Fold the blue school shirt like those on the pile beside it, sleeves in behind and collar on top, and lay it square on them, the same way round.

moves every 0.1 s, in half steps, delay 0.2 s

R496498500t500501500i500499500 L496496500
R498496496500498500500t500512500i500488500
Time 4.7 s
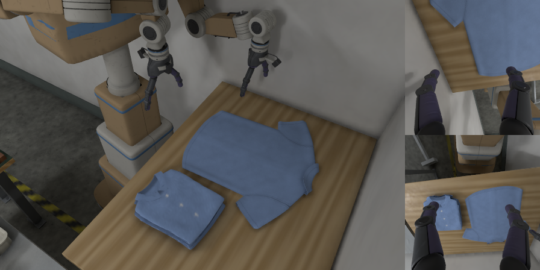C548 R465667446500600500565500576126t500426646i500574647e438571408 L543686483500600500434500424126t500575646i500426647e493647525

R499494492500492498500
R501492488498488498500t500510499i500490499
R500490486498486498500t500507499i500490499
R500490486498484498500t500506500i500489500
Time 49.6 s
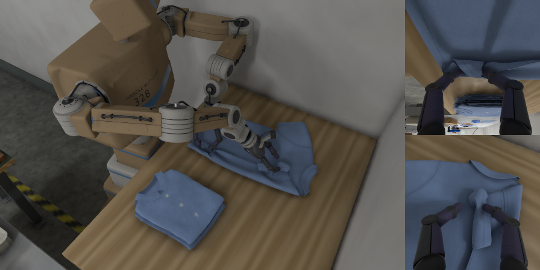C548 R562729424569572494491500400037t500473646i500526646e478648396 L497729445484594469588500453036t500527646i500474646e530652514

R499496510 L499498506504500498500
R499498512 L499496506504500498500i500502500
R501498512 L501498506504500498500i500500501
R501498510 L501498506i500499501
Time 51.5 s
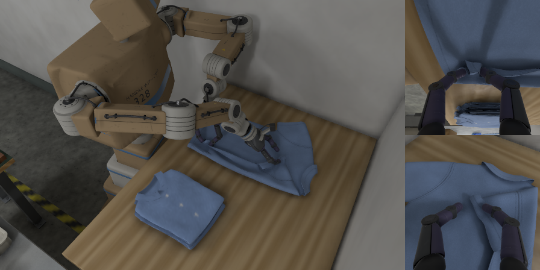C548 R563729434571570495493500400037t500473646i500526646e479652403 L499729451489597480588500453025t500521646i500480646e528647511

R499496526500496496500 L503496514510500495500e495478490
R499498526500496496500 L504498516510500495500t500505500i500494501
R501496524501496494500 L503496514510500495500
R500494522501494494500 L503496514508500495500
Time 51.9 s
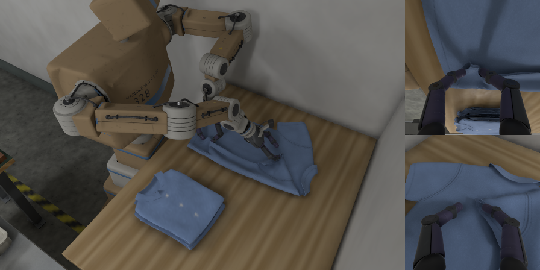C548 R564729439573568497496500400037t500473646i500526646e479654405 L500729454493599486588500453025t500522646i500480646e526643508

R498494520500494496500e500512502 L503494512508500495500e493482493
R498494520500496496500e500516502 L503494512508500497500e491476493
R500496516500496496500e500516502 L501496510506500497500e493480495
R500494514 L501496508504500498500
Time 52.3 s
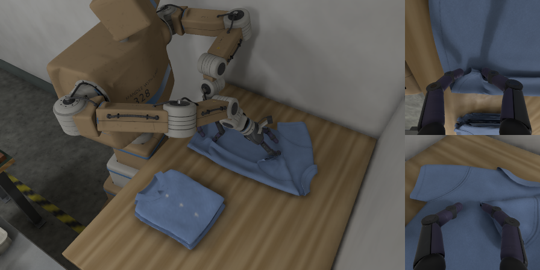C548 R564729444575566499500500400037t500473646i500526646e479656406 L501729457496600492588500453035t500526646i500475647e525639507

R499494512500496498500 L501496508504500498500
hold
hold
hold
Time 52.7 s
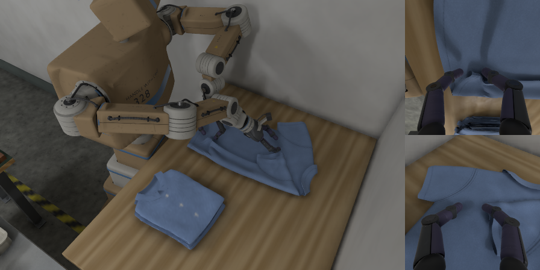C548 R564728446576565501502500400037t500473646i500526646e479656407 L502728458497600495588500453035t500526646i500474647e524638506

hold
R489488489502504502500t500502500i500497500 L498494500
R478480478502506504500t500507498i500489497 L498488500
R471474471503508506500t500503499i500496499 L498486500
R468474467503508506500t500508498i500489497 L498484500502502500500
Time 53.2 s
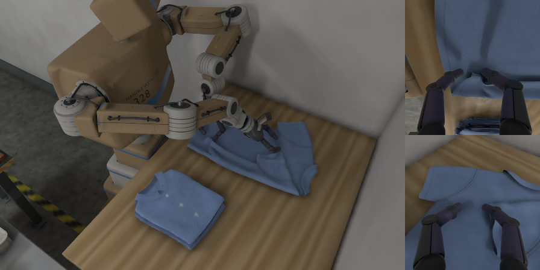C548 R564728446576565501501500400035t500473646i500525646e479656406 L502728459497600495588500453035t500526646i500474647e524637506

R468472465505508508500t500498502i500505502 L498484500
R466472465505510508500t500497502 L498482500
R462468464505512510500i500507502 L498482500500502500500
R460468462505512510500 L498482500
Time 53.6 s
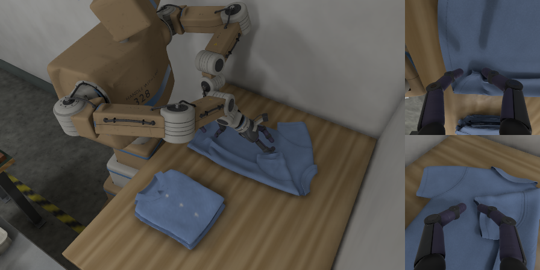C548 R558723439573568499496502400021t500480645i500517644e479651398 L502725459497600496588500453035t500526646i500474647e524636506

R459468460507514509500 L498482502500502500500
R457468460507514511500 L500480502500502500500
R455466461509514511500 L500480502502504500500e494478503
R456470463509516511500 L500480502502504500500e492476501
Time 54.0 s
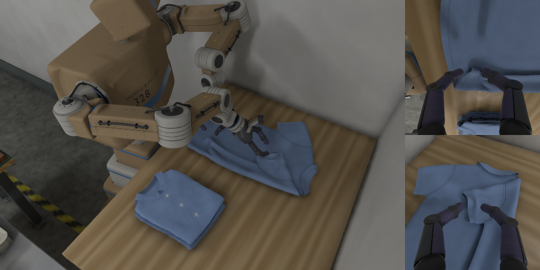C548 R550717431569572496487506401031t500476646i500524646e477646391 L502722459497600496587500452035t500526646i500474647e524633507

R456472463511518511500 L500480500500506498500e492476503
R456474465511518511500 L500480502500506498500e492478503
R456476467513518511500e480476468 L500480504500506500500e494482505
R456480469515518512500e479470470 L500480504502506500500
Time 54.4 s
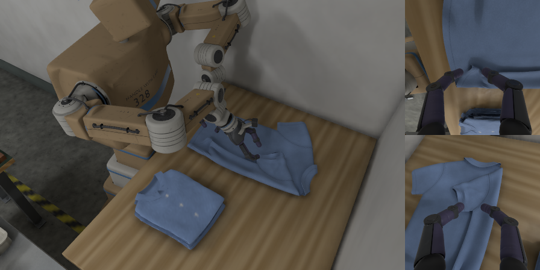C548 R541711423563577494476512404031t500476646i500524646e473641383 L503718459498600496586500449035t500526646i500474647e522629508

R453482471517520512500e474466469 L502484504502506500500
R449484473520520514500e470466465 L504484502500508498500
R445486476520520514500e470474465 L508484501500510498500
R442486480522522516500e468474465 L514484500500512498500
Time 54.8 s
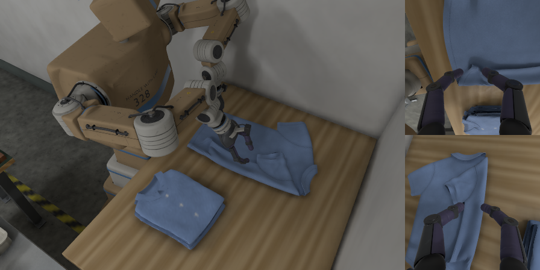C548 R532707416557582495463520410031t500476646i500524646e468634376 L504715459498600497584500445035t500526646i500474647e521625509

R438484485524524518500e466474467 L524484497502514498500
R438486489524524520500e466480467 L530484495502516498500
R439490495524524520500 L536484494500518496500
R442490500524526520500 L542484493500520496500
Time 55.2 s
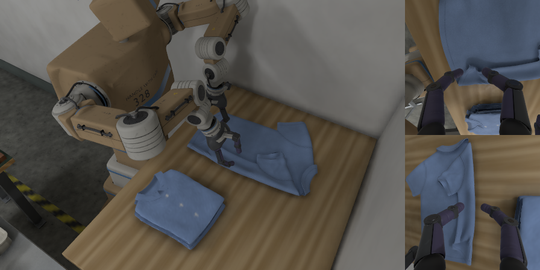C548 R520705412548588500447529421031t500476646i500524646e461628368 L507712459499600498579500438035t500526646i500474647e520623510

R451490507522526520500 L548486493499522494500
R457492513522526520500 L551488492499524494500
R466496522520526518500 L551490492501522494500
R473500529520526514500 L552492494501522494500
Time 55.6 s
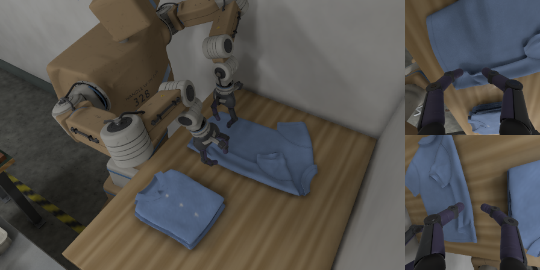C548 R508703411537593508430534437031t500476646i500524646e455627362 L516709457501600498569498427035t500526646i500474647e519621510

R482502540522528514500 L552494496501522494500
R489504547523528512500 L550496501499520494500
R496504557525528509500 L553498504501520492500
R499508563527528509500 L557500506501520490500
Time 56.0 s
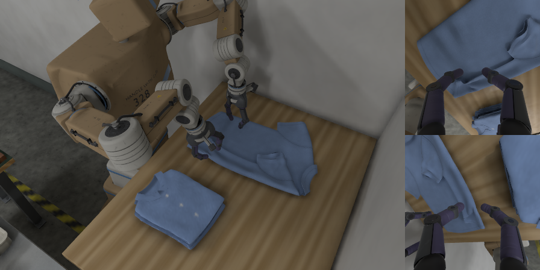C548 R502703418529594517414533461031t500476646i500524646e456629362 L528708455504600499554496416035t500526646i500474647e518620508

R503508564527528509500 L561502509501520490500
R507510568529528509500 L568502513499520490500
R512512571527526509500 L568504515499520490500
R512514571525526509500 L568504515501518488500
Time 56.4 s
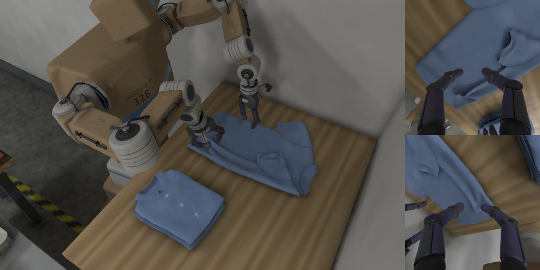C548 R503706431527592529406532486031t500476646i500524646e461635365 L542709457510599498541494409035t500526646i500474647e519621508

R512514571525524507500 L568506517503518488500
R514512569525522507500 L564506517503518488500
R513512565521520508500 L560506518501516490500e514528498
R511512561519518506500 L556506518501514490500e516532502
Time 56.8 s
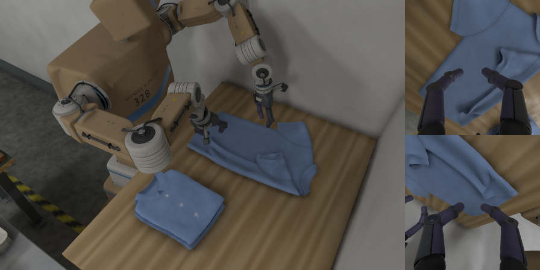C548 R505708444527588539404527506031t500476646i500524646e465641369 L555710459516599498529493405035t500526646i500474647e519622508

R510514557517516504500 L551508521503512492500e514534498
R508514553515514504500 L542508520503510492500e512530499
R507514548511512507500 L536508516503508494500e508526495
R507512546511512505500 L530508515503508494500e508526495
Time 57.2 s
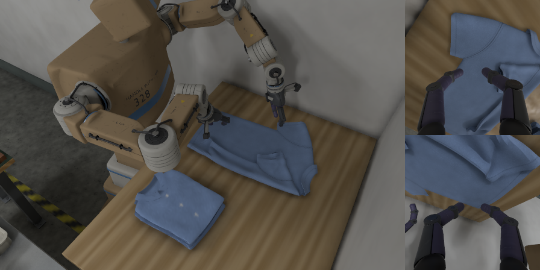C548 R508712458528583547405520522031t500476646i500524646e470647375 L567712463522598497518493402035t500526646i500474647e522627509

R507514546511512505500 L528510515504508496500e507530493
R507516544511510505500 L526512515504506496500
R507516542511510505500 L524514514504504496500
R506516538509508505500 L519514512504504498500
